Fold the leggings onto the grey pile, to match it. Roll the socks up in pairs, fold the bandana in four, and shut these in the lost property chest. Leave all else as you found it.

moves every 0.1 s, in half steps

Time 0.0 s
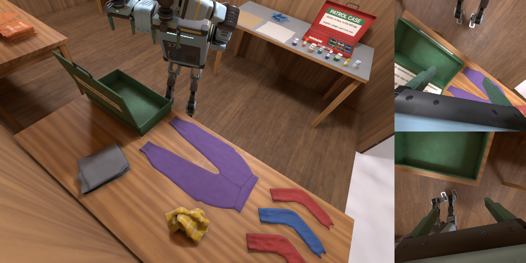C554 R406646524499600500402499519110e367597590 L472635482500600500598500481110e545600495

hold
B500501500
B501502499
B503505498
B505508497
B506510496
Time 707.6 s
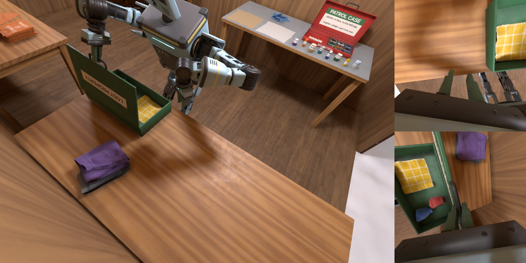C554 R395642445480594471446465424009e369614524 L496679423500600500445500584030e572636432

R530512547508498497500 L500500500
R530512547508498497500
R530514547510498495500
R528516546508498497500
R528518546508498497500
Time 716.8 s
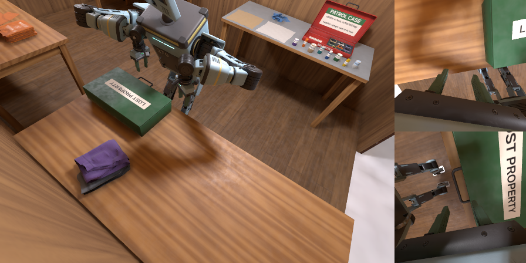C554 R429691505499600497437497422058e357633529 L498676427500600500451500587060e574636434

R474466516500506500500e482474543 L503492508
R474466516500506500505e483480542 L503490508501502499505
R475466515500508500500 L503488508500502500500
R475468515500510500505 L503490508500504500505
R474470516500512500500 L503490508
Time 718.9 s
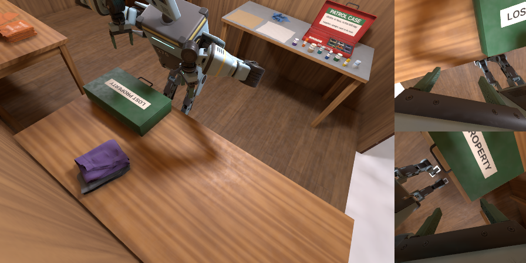C554 R403666520499600497418498443090e345628569 L501666435500600500458500591090e575633435

hold
hold
hold
hold
hold
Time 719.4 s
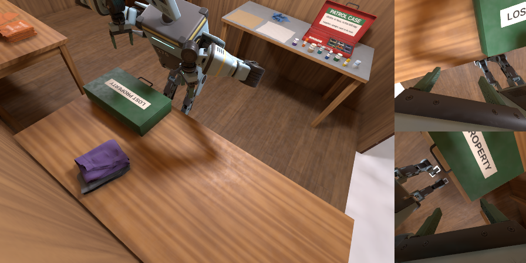C554 R403666520499600497418498443090e345628569 L501666435500600500458500591090e575633435

hold
hold
hold
hold
hold
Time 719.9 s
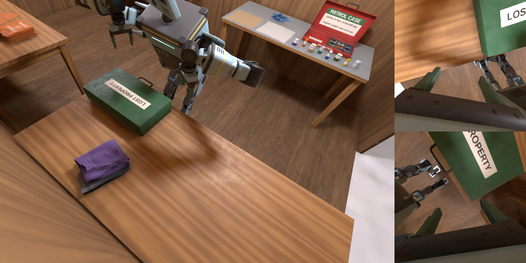C554 R403666520499600497418498443090e345628569 L501666435500600500458500591090e575633435

done
